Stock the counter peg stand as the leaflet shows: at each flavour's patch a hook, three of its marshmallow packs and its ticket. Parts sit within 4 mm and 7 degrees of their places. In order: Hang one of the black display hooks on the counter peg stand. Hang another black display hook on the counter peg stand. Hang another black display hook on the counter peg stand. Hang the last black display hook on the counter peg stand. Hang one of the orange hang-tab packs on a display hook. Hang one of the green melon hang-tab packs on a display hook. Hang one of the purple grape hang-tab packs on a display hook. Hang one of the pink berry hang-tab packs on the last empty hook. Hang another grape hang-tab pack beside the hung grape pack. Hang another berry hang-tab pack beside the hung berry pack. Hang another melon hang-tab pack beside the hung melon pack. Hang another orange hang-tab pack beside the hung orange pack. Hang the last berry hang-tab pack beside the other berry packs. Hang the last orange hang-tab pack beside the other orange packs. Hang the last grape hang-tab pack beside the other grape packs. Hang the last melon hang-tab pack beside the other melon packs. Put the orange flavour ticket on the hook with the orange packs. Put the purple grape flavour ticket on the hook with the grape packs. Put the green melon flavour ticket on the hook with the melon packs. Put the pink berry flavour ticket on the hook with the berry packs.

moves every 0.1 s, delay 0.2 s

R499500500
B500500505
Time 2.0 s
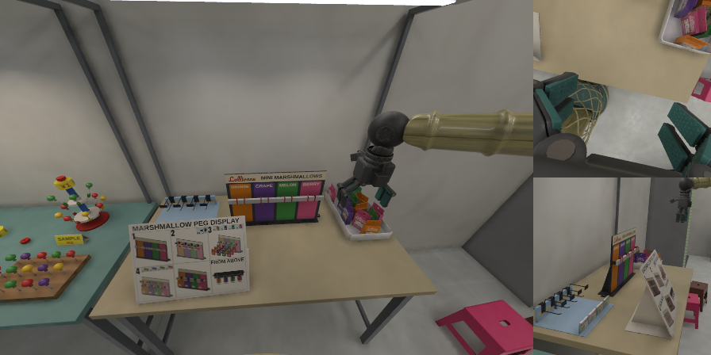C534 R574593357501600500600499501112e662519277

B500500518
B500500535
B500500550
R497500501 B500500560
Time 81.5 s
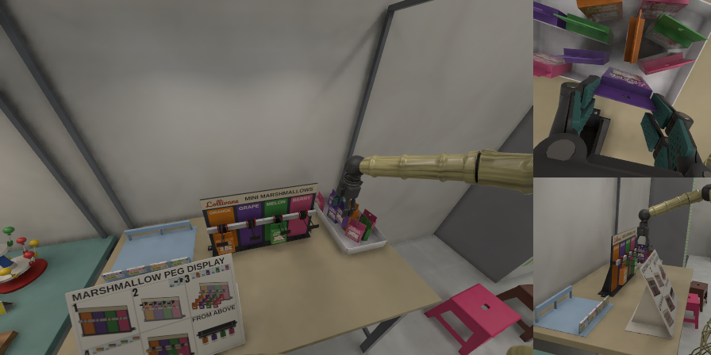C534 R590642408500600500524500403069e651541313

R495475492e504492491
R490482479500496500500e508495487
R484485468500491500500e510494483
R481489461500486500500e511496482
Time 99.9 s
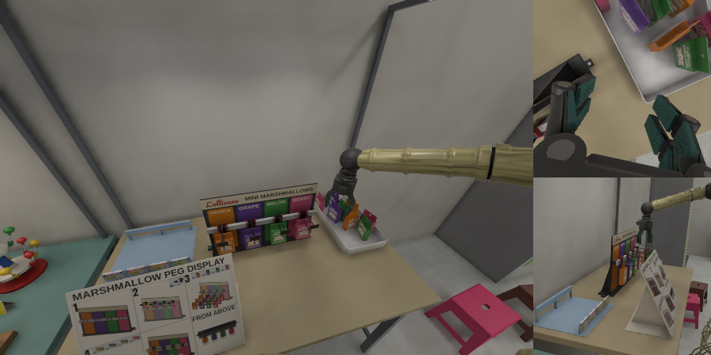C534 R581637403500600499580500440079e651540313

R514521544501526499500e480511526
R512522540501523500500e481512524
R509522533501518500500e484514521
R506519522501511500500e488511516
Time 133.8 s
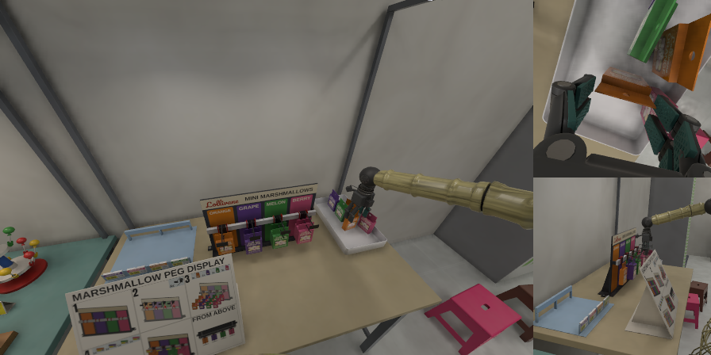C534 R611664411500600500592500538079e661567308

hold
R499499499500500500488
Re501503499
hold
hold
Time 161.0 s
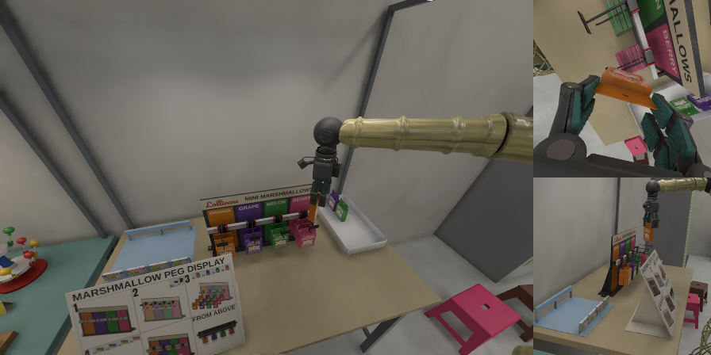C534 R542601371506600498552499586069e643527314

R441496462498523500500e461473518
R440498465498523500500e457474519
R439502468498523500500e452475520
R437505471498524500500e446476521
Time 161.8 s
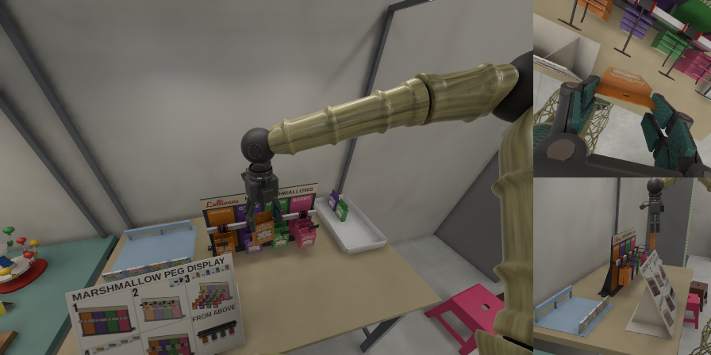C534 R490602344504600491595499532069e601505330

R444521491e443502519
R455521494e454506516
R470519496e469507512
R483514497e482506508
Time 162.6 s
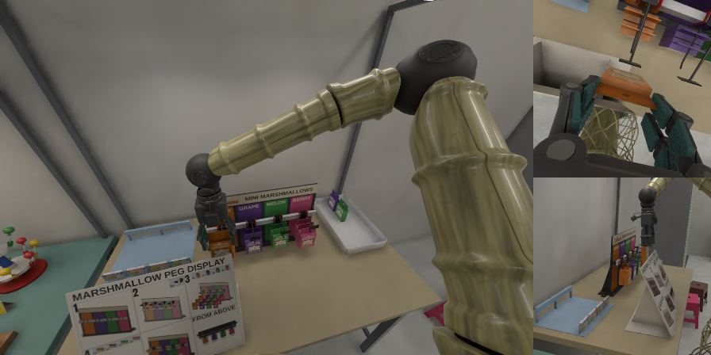C534 R463615338503599490597500523069e571507340

R500508503500499500500
R499516506
R499524505500499500500e496513509
R501529502e494515510
R501533498e492513509
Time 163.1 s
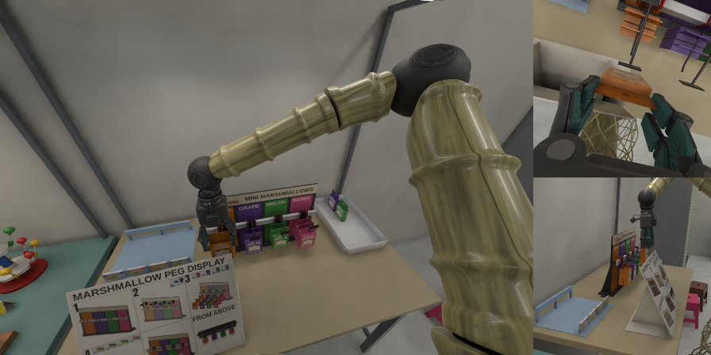C534 R462619340503599490597500524069e570510342

R501532497e491512508
R500530499501500500500e491512508
R499527503502500501500e489510506
R499525505502500501500e491509506
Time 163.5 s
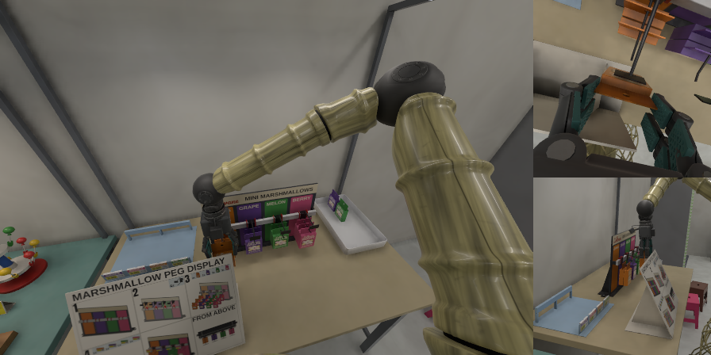C534 R463633339503599490597500525069e566516346

R499522506502500501500e491509505
R498517509503500501500e492506503
R497510511504500501500e495504502
R497506512504500500500e495501501
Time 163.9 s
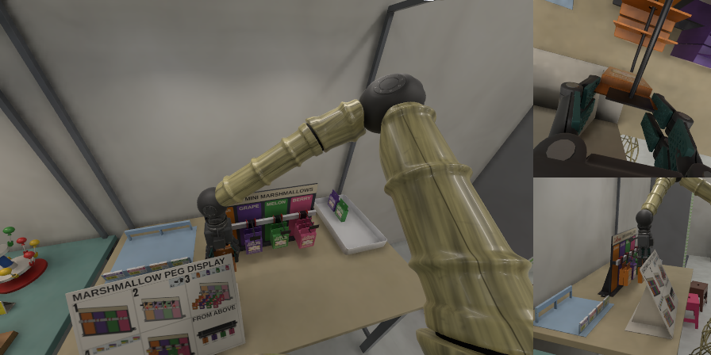C534 R462644342502600493597500525069e562519348

R497504512503500501500
R497504511503500501500
R497504511503500501500
R497503511
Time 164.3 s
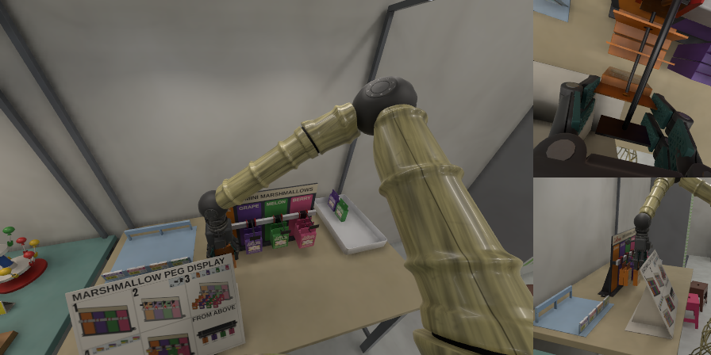C534 R461647347501600497597500525069e560520349

R498502510501500500500
hold
R500501501
hold
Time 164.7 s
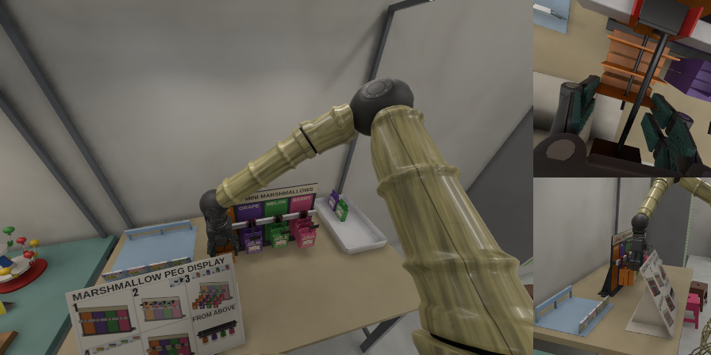C534 R460648352500600500597500525069e559520349

hold
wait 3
R500499499
hold
hold
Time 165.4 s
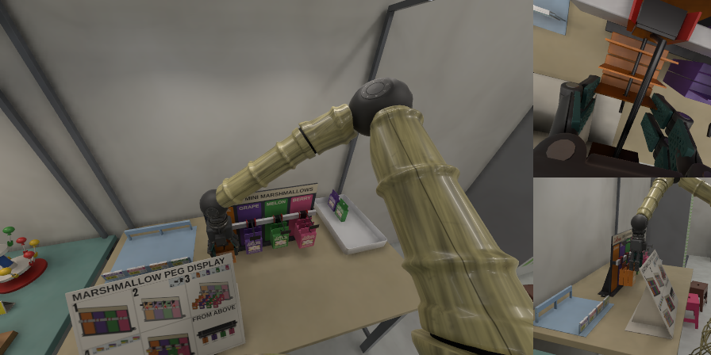C534 R460648351500600500597500525069e559520349

hold
R500500500500500500513
hold
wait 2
R500495499
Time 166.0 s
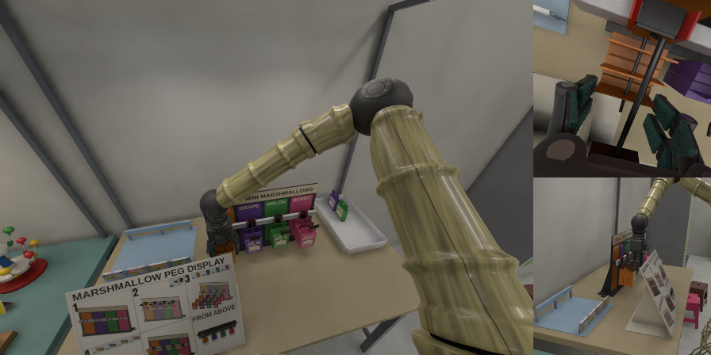C534 R460648351500600500597500525082e559520349

R501487497e505494497
R501479497e508491495
R501474498e509488493
R502467500e513485491
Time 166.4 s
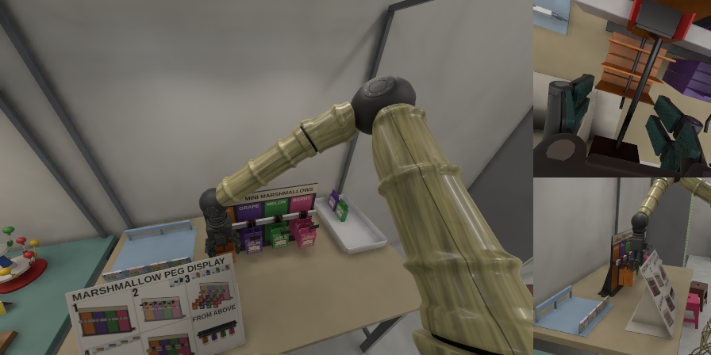C534 R460645351500600500597500525082e561518348

R505458502e518482488
R511457505e524483487
R521465508e530488488
R532478512e537493489
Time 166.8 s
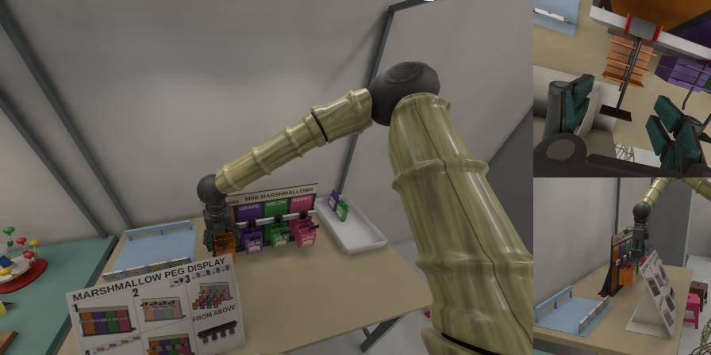C534 R462629351500600500597500525082e569511343

R543490515e543499490
R550496516500500500460e548502489
R551498515500500500460e548504488
R551499515500500499460e546506487
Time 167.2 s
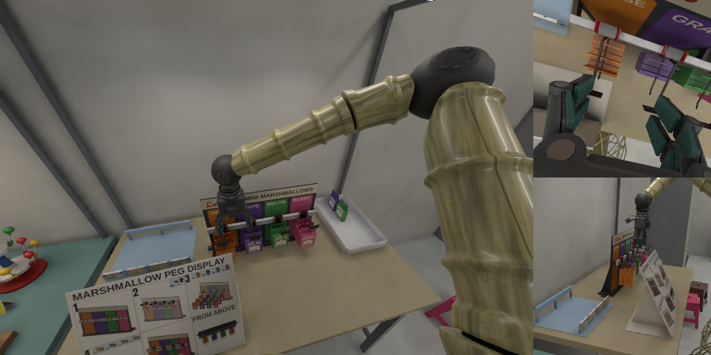C534 R478621357500600500597500525082e588509338

R551500515500500499474e546508485
R552501516e545508483
R552501515e543509482
R551502515e541510482
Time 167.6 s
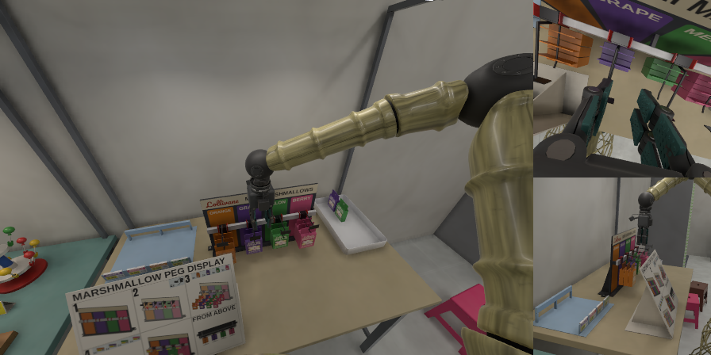C534 R500620364500600500597500525036e609513331

R550502515e540511481
R551502517e538512480
R550503517e535512480
R551504519e533513481
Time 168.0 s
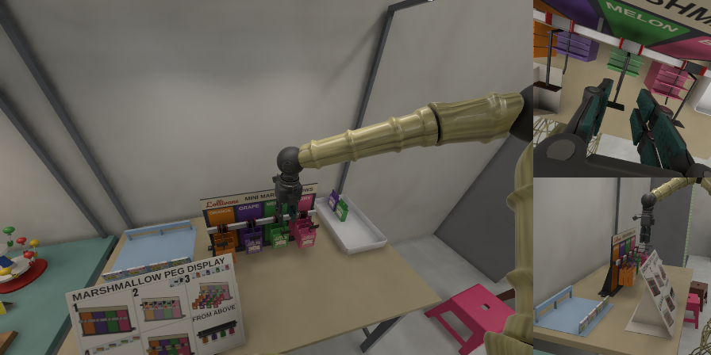C534 R523621371500600500597500525036e627518323

R549505520e530514482
R548506522e526515484
R547507523e523515486
R546508525500501500500e520514488
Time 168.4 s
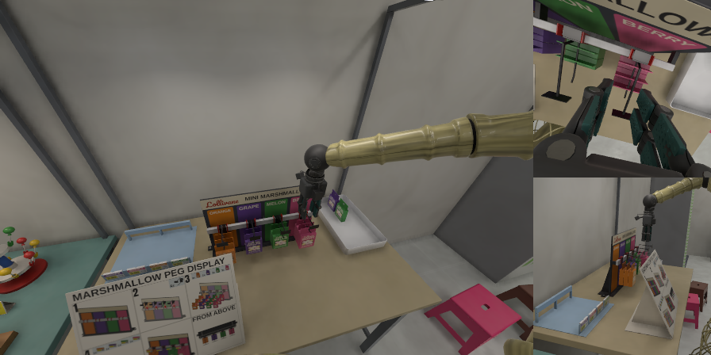C534 R545623379500600500597500525036e641524315

R545510526e516514491
R544511529e512514495
R541512531e508514499
R539514533e504514503
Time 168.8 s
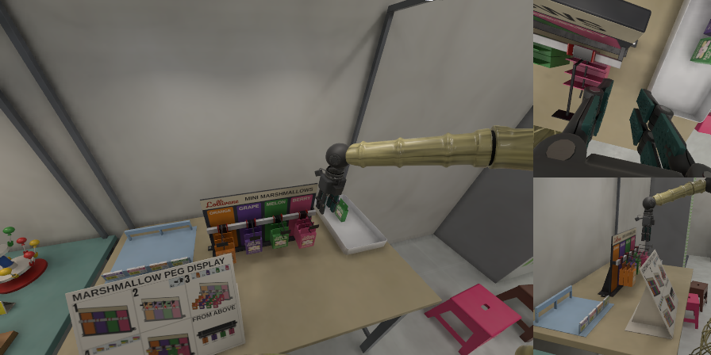C534 R566627391499600500597501524036e648531311

R537516536e501515507
R534518537e497515512
R532519539e494515515
R530520540e491515517
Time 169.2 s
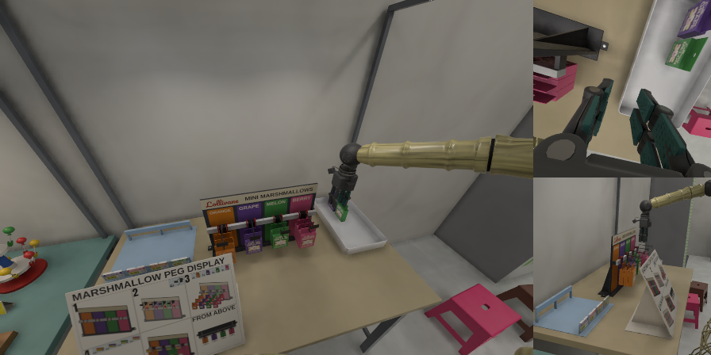C534 R583634406499600499597501524036e649538313

R529521539e490516518
R527523537e489518519
R525524534e489519519
R518522526
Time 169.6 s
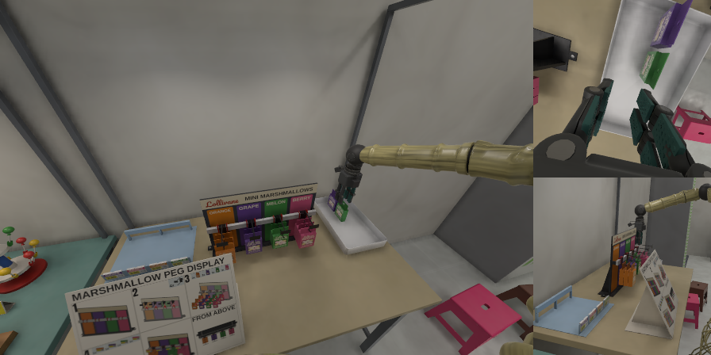C534 R596643422499600499597501524036e645545321

R511517517
R504510509
R500503503
hold
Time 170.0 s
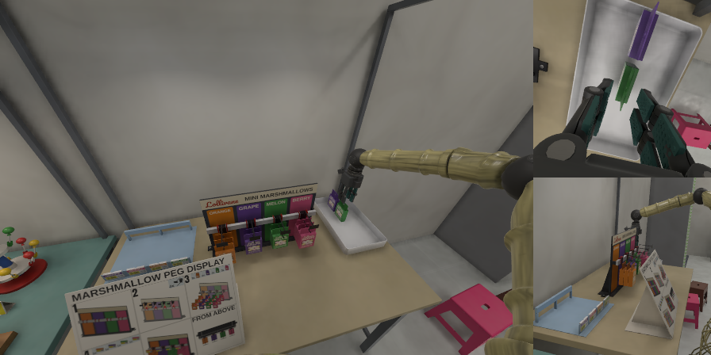C534 R604652432499600499597501524036e642551326

hold
hold
hold
hold
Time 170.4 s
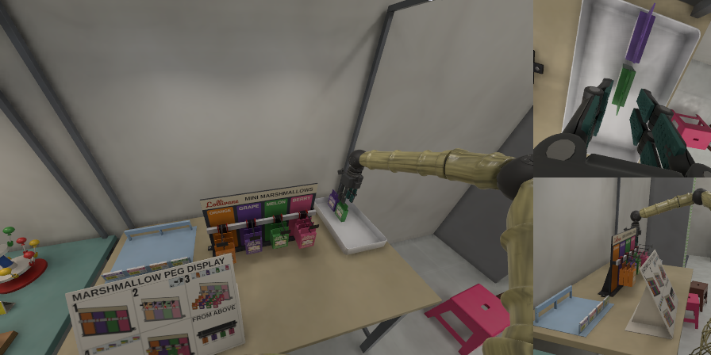C534 R604652433500600500597500524036e642551326

R498499500
hold
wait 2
R500507500
R500515501
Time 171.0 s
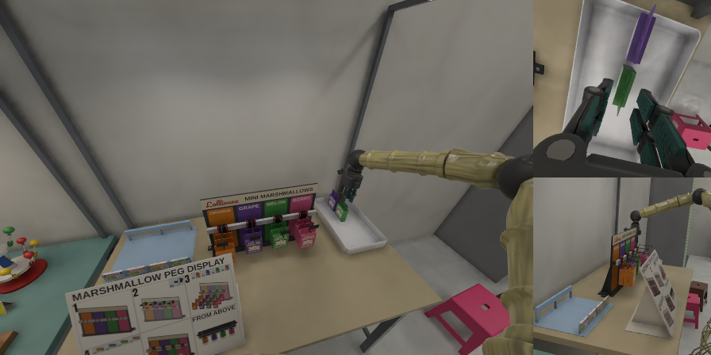C534 R604652433500600500597500524036e642551326

R500520502
R500522502e498512505
R501520500e499511504
R500518500e499510503
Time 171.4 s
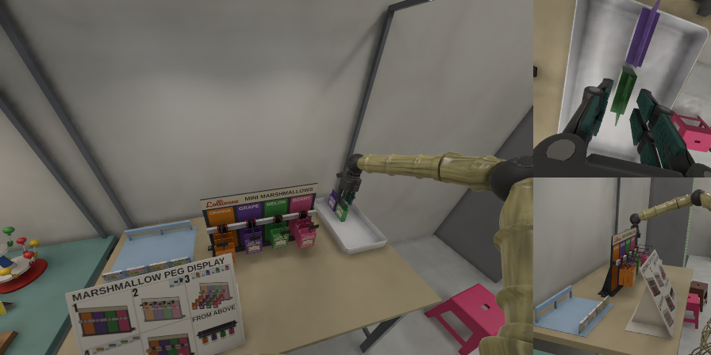C534 R604660433500600500597500524036e641554328

R499514500e499508503
R499511500e499506502
R500506499
hold
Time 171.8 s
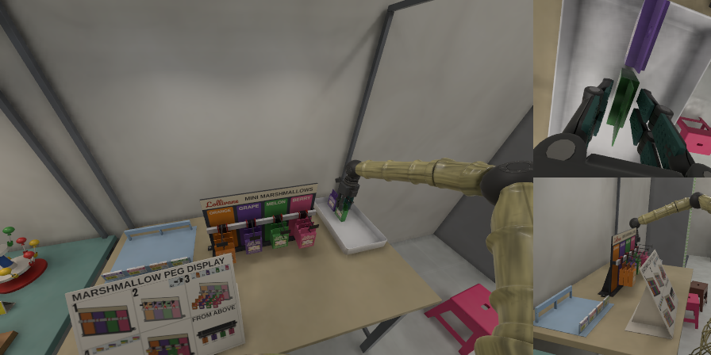C534 R604667433500600500597500524036e640558330

hold
R499499500500501500486
hold
hold
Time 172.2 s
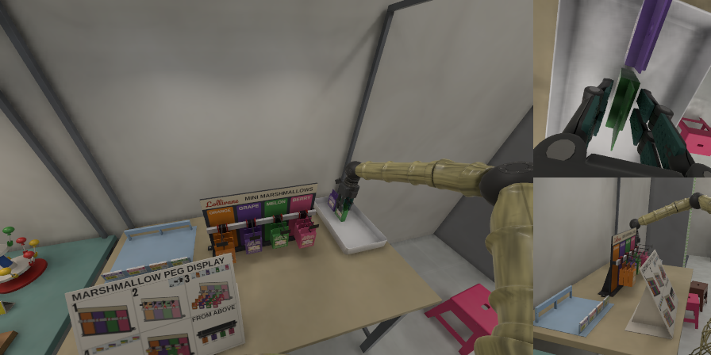C534 R604668433500600500597500524030e640558330

hold
R499499499
R500497495
R502496491
R502498490
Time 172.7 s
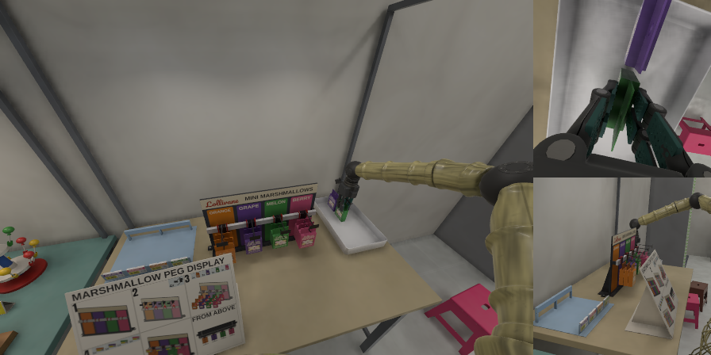C534 R604667432500600500597500523024e641557329

R501502493
R500503497
R500501499
hold
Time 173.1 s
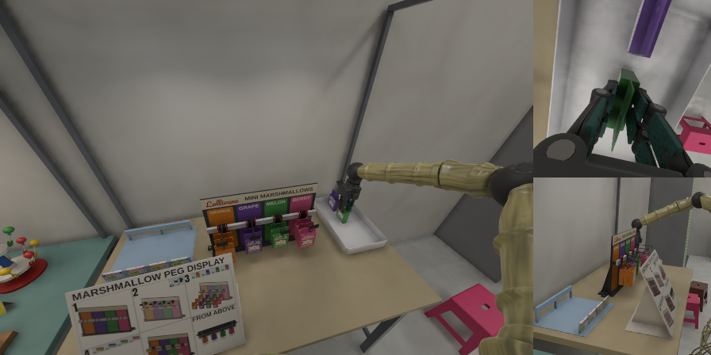C534 R605668430500600500597500523024e643557327

hold
hold
hold
R500500500500500499512
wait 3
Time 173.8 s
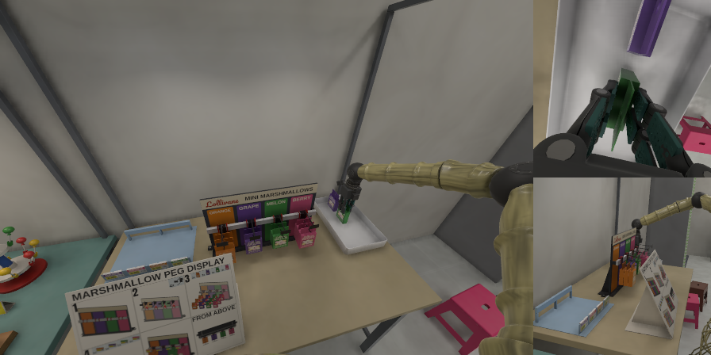C534 R605668430500600500597500523028e642556327

R499493499
R499483499
R499474500e504491494
R499469500e505491493
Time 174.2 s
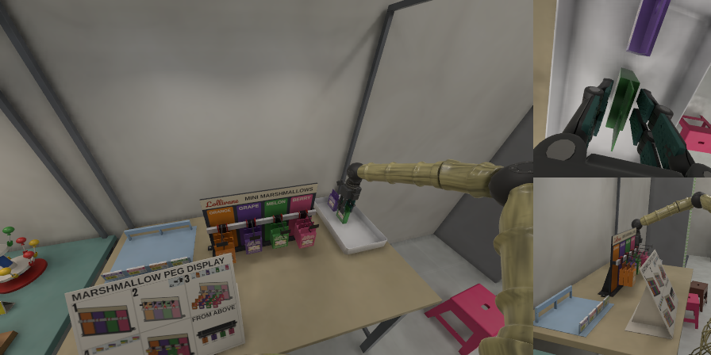C534 R605666429500600500597500523036e643555326

R499472502
R498480506
R497488510500495500500
R497492513500487500500
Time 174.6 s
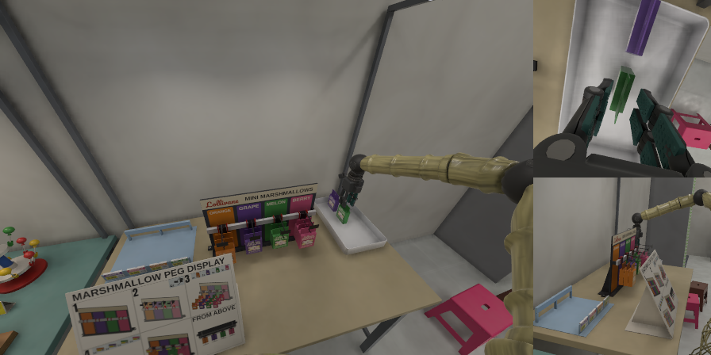C534 R605654430500600500597500523036e643551325

R497493515500478500500
R497494516500470500500e492509510
R498496517500466500500
R498498517500464500500
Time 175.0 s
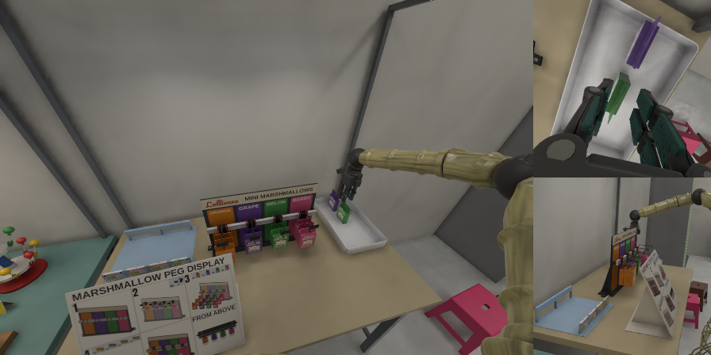C534 R604651436500600500588500547036e640553329

R498498517501464500500
R498499517501464500500e491511510
R499500517501463499540e491513510
R499504516501463499540
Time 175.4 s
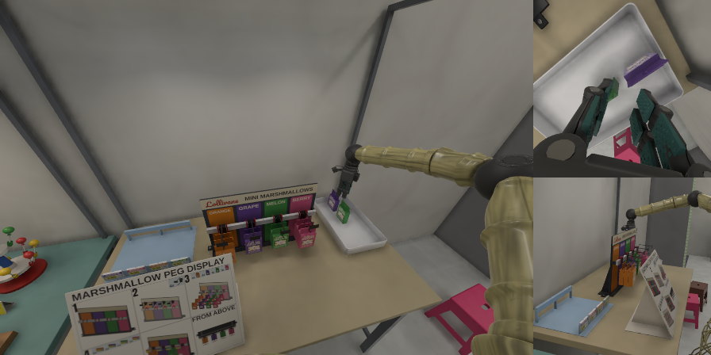C534 R603650444500600499552501586036e635557333

R499505516501465500540
R499505515500467500525
R499505512500473500500
R499506510501483499500e493511507
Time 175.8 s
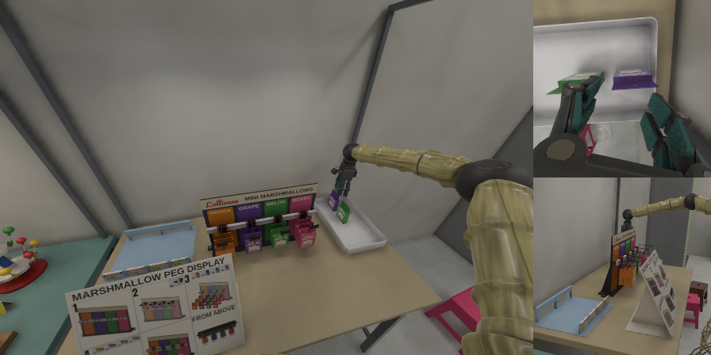C534 R603652451500600500500500600079e630562338

R500504507501491499500
hold
hold
hold
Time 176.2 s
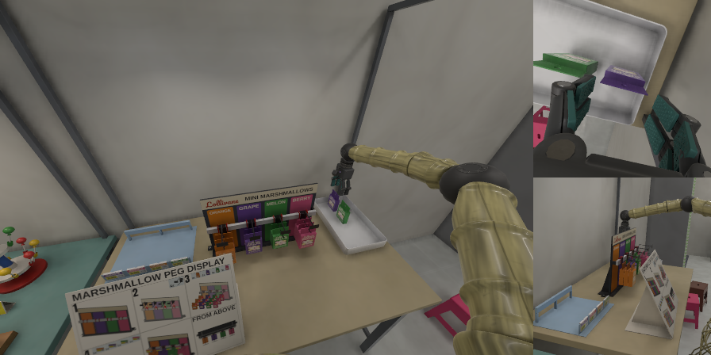C534 R603654455500600499477501597079e627565341

R499499500
R499501500
R499506499
R499512498
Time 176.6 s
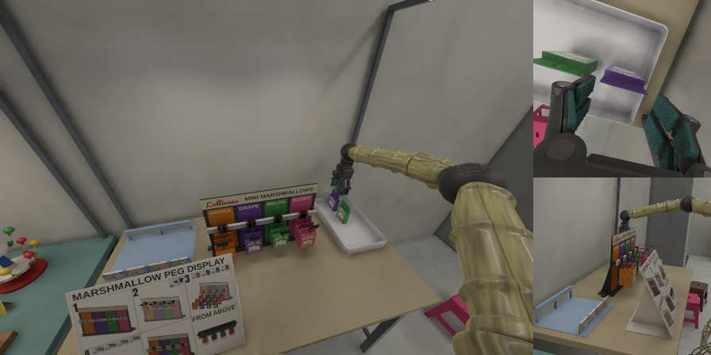C534 R603654455500600500477500597079e627565341

R500517498
R500518499
R499516500
R499512500
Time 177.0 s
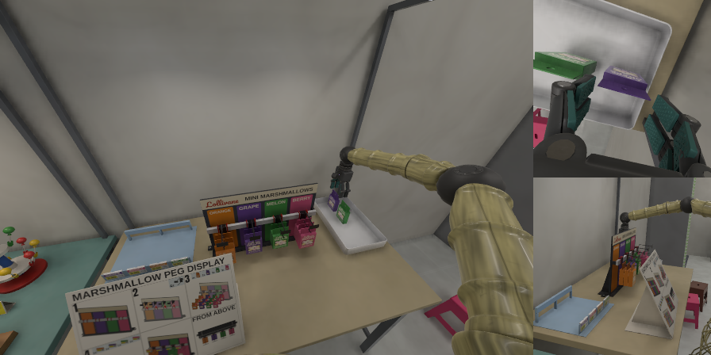C534 R603660454500600500477500597079e627568341

hold
hold
R499499499500499500488
hold
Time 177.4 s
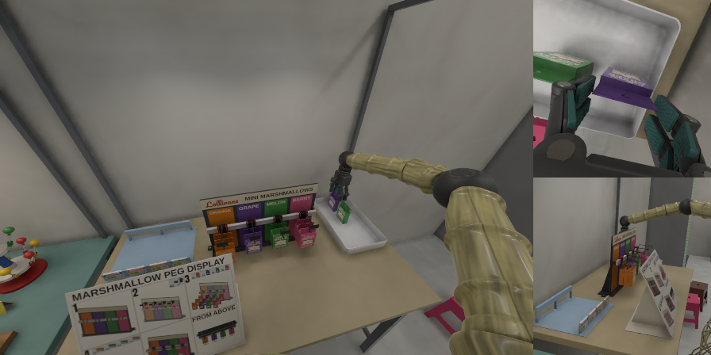C534 R603664454500600500477500597079e626569342

hold
hold
R500498500
R500488500
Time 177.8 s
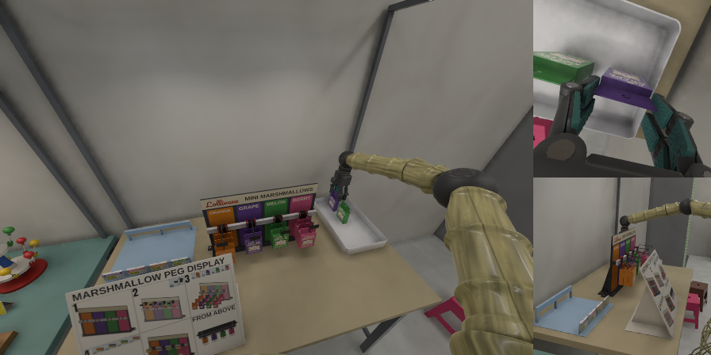C534 R603664454500600500476500597069e626569342

R499476500
R499465499e505485494
R499461498e506485493
R497465498
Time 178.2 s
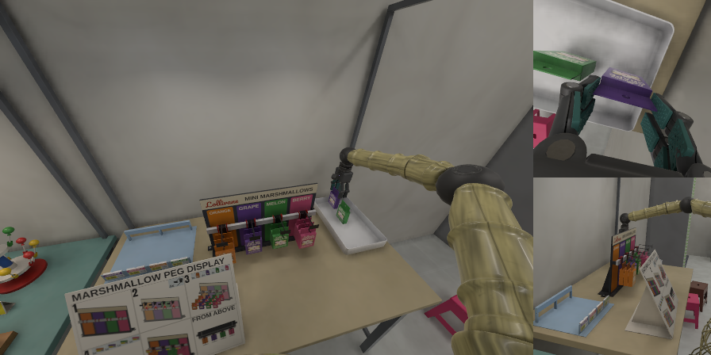C534 R603655454500600500476500597069e628565340

R493473495500501500500
R483476487500503500500
R474476477500506500500
R469480466500511500500e517480482
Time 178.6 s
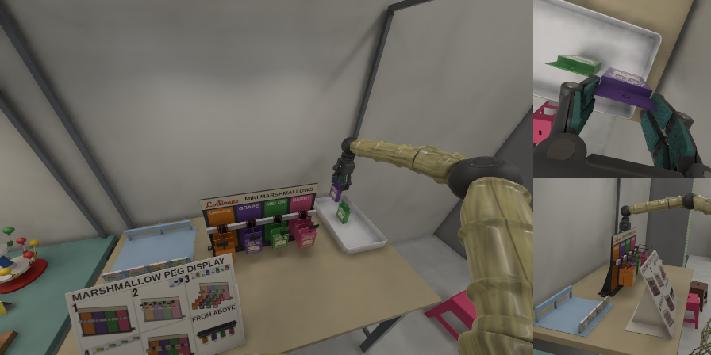C534 R599642451500600500478500598069e630557337

R470487458499515501500e521484479
R474493452499516501500e522484477
R478496450499516500500e522485475
R480497448499516501500e522488475
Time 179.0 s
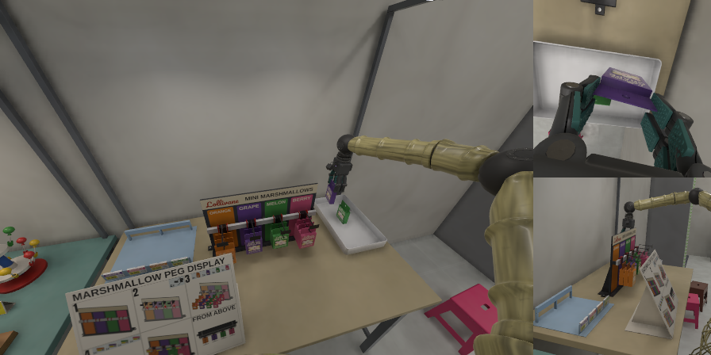C534 R587636435500600501498499600069e639549328

R482498447499516501500e521490476
R484500447499517501500e520491476
R484500447499517501500e519493476
R485500447498516500500e517496478
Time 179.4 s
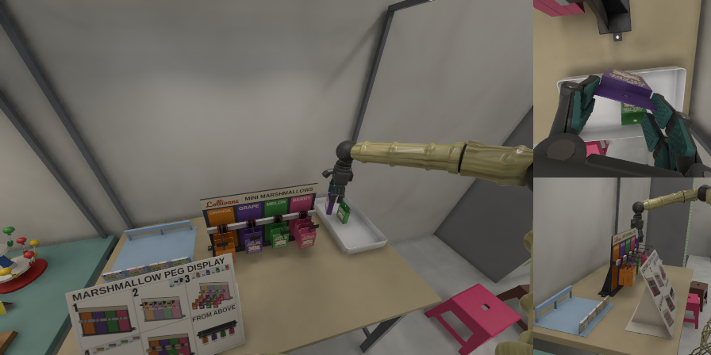C534 R580635412500600501523499597069e648544317

R485500447498516500500
R484501447499516501500
R483501447499516501500e513496480
R481500448499516500500e510497484
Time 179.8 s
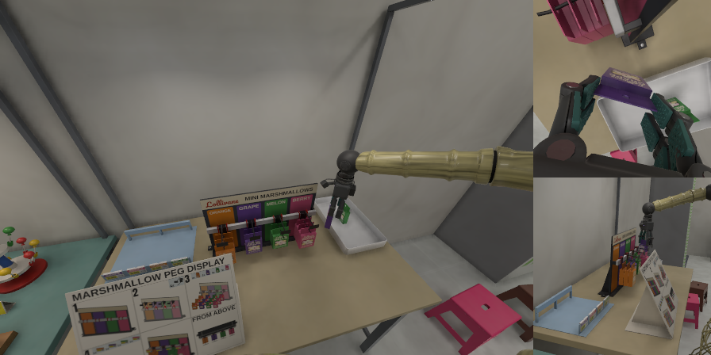C534 R573635389500600501545499589069e655541307

R477500450499516500500e507496488
R473499452499516500500e502495494
R469498455498516500500e497493501
R464497459499517501500e489490508
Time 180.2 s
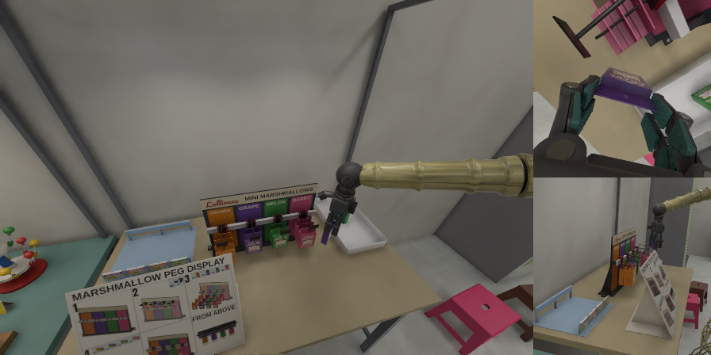C534 R564635367501600501565499576069e658539302

R459497463499517501500e482485515
R455496469499516500500e475482523
R451496476499516500500e466480530
R448495483499516501500e460480533
